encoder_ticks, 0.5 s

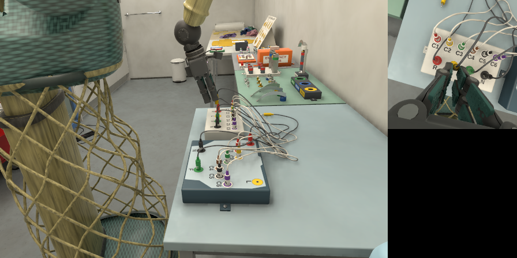R joints 116 -3 30 135 46 44 -15, 461 -19 121, 28 -3 -96, -23 -97 -4, 11. Torso joints 822. Base. Camera 290 -896 424, 10 90 -43, 99 -15 -7
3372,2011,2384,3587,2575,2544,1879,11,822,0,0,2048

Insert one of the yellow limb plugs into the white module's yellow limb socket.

3319,1982,2384,3568,2567,2637,1906,0,822,0,0,2048
